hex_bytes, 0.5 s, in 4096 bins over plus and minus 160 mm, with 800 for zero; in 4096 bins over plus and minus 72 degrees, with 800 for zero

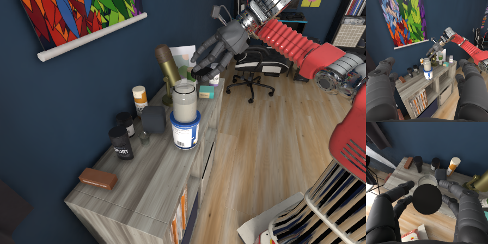R 46 230 532, -71 70 -5, -6 1 100, 50, tips 18 -33 146, 18 33 147, -18 38 147, -18 -38 147. L 262 93 138, -51 7 86, 85 14 50, 126, tips 18 74 147, 18 -74 147, -18 -74 147, -18 74 147. Camera 535, -1 63 77, 100 2 0

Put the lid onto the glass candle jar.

84D80E8727F68027F69AA8008008008008008008008008008008008008007FF800800800800000800800800800800800800800800800800800
